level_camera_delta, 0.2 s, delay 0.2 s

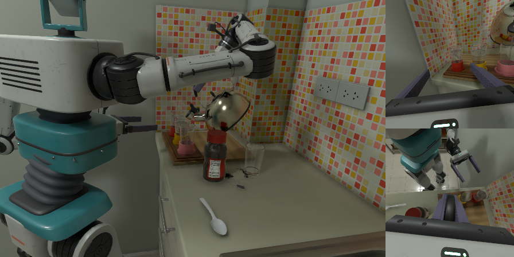R 25 150 931, -54 84 0, 1 0 100, 21. L -188 339 1064, 76 13 63, 64 1 -77, 128. Base. Camera 437, 2 32 95, 100 -5 0

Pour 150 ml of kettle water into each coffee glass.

R495497499500500494479 L500499500 B500500500
